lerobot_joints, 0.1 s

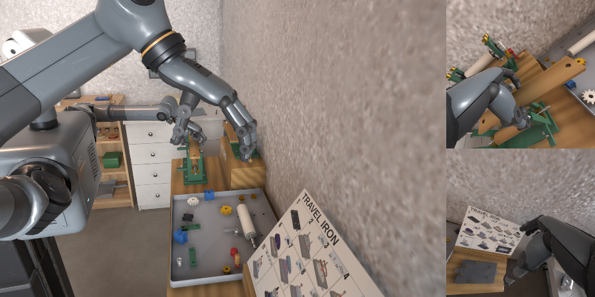R joints 39 122 10 120 111 -96 62, 412 -330 589, 0 0 -100, 91 -42 0, 96, tips 17 -13 122, 29 106 123, 6 107 125, -18 107 121. L joints -28 75 23 125 67 -58 19, 471 444 215, 0 -1 -100, -100 7 0, 24, tips 17 -19 107, 26 -74 109, 6 -44 64, -13 -42 56. Torso joints 755. Base. Camera 340 -730 775, 20 88 -44, 97 -22 1
{"right_j1.pos": 38.9, "right_j2.pos": 121.9, "right_j3.pos": 10.1, "right_j4.pos": 119.8, "right_j5.pos": 110.8, "right_j6.pos": -96.4, "right_j7.pos": 61.6, "right_grip.pos": 100, "right_thumb_x.pos": 16.8, "right_thumb_y.pos": -12.7, "right_thumb_z.pos": 121.9, "right_index_x.pos": 29.1, "right_index_y.pos": 106.0, "right_index_z.pos": 123.5, "right_middle_x.pos": 5.6, "right_middle_y.pos": 107.0, "right_middle_z.pos": 124.6, "right_ring_x.pos": -18.0, "right_ring_y.pos": 106.8, "right_ring_z.pos": 121.1, "left_j1.pos": -27.7, "left_j2.pos": 75.3, "left_j3.pos": 23.3, "left_j4.pos": 125.0, "left_j5.pos": 67.4, "left_j6.pos": -58.0, "left_j7.pos": 19.5, "left_grip.pos": 25, "left_thumb_x.pos": 17.0, "left_thumb_y.pos": -18.5, "left_thumb_z.pos": 107.5, "left_index_x.pos": 26.5, "left_index_y.pos": -74.2, "left_index_z.pos": 108.8, "left_middle_x.pos": 5.6, "left_middle_y.pos": -44.0, "left_middle_z.pos": 63.7, "left_ring_x.pos": -13.5, "left_ring_y.pos": -42.0, "left_ring_z.pos": 56.4, "t1.pos": 755.5, "forward.pos": 0.0, "left.pos": 0.0, "turn_left.pos": 0.0}

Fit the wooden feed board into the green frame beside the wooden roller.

{"right_j1.pos": 39.0, "right_j2.pos": 121.9, "right_j3.pos": 10.0, "right_j4.pos": 119.9, "right_j5.pos": 110.7, "right_j6.pos": -96.5, "right_j7.pos": 61.6, "right_grip.pos": 100, "right_thumb_x.pos": 16.8, "right_thumb_y.pos": -12.7, "right_thumb_z.pos": 121.9, "right_index_x.pos": 29.1, "right_index_y.pos": 105.9, "right_index_z.pos": 123.5, "right_middle_x.pos": 5.6, "right_middle_y.pos": 107.0, "right_middle_z.pos": 124.6, "right_ring_x.pos": -18.0, "right_ring_y.pos": 106.8, "right_ring_z.pos": 121.1, "left_j1.pos": -32.8, "left_j2.pos": 70.6, "left_j3.pos": 31.4, "left_j4.pos": 121.4, "left_j5.pos": 72.6, "left_j6.pos": -59.8, "left_j7.pos": 9.0, "left_grip.pos": 9, "left_thumb_x.pos": 18.1, "left_thumb_y.pos": -24.0, "left_thumb_z.pos": 106.3, "left_index_x.pos": 26.6, "left_index_y.pos": -68.9, "left_index_z.pos": 107.1, "left_middle_x.pos": 5.6, "left_middle_y.pos": -44.0, "left_middle_z.pos": 63.6, "left_ring_x.pos": -13.4, "left_ring_y.pos": -42.0, "left_ring_z.pos": 56.3, "t1.pos": 755.5, "forward.pos": 0.0, "left.pos": 0.0, "turn_left.pos": 0.0}
